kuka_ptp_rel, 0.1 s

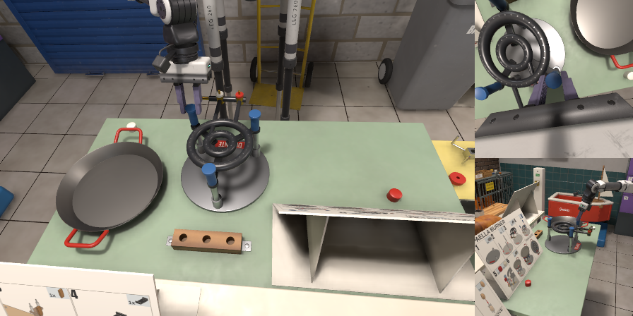R joints 88 96 -82 127 -93 82 47, 649 -156 176, 29 -3 -96, -11 -99 0, 28. Torso joints 642. Base. Camera 1148 4 616, -61 -7 -79, -3 100 -7

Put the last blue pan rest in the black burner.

PTP_REL {A1 0.01, A2 -0.02, A3 -0.06, A4 -0.03, A5 -0.05, A6 -0.04, A7 -0.04}
GRIP(18.3)
